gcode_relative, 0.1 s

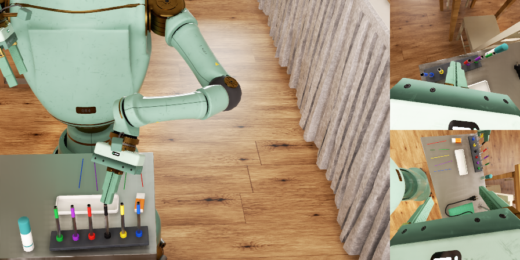R 366 -134 306, 29 33 -90, 95 0 30, 110. L 624 86 131, 56 -29 -78, -44 -90 1, 1. Camera 1615 172 1098, -79 9 -61, 8 100 4

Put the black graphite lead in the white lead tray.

T2 G91 G1 X-1.3 Y0.5 Z0.3 A0.0 B0.0 C0.0 S3.2
